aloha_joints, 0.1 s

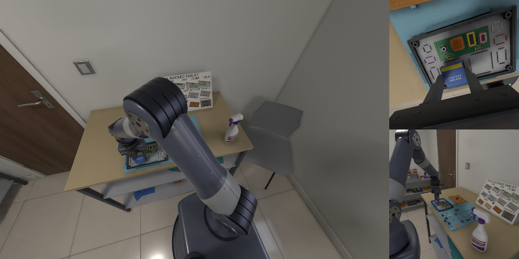R joints -43 43 83 0 53 43, 408 330 46, -1 0 -100, 0 -100 0, 47. Torso joints 429. Base. Camera 15 136 675, 61 -16 -77, -25 -97 0
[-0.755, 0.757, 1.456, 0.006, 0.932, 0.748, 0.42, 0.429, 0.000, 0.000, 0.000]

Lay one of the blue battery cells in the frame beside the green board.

[-0.755, 0.754, 1.460, -0.004, 0.927, 0.763, 0.37, 0.429, 0.000, 0.000, 0.000]
